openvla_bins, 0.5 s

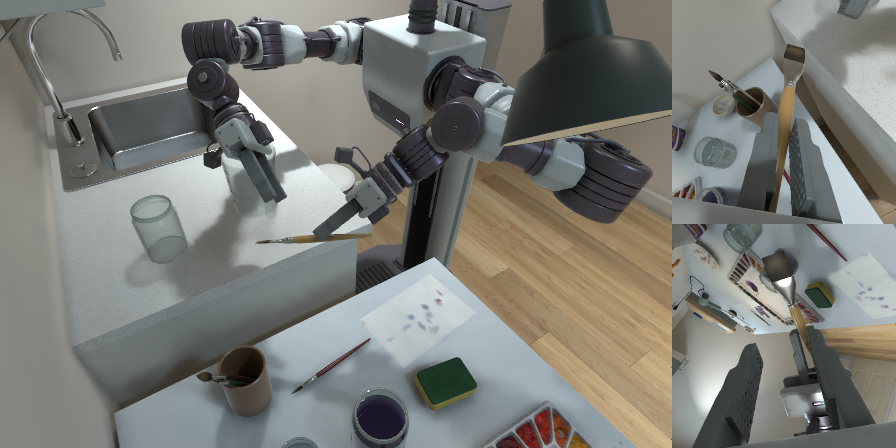R -102 -42 691, 49 87 -6, 20 -4 98, 42. L -36 23 699, -77 62 16, 9 -13 99, 12. Camera 1522, -1 -74 -67

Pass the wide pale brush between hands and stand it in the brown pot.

128 128 128 128 128 128 103 125 109 116 114 140 133 0
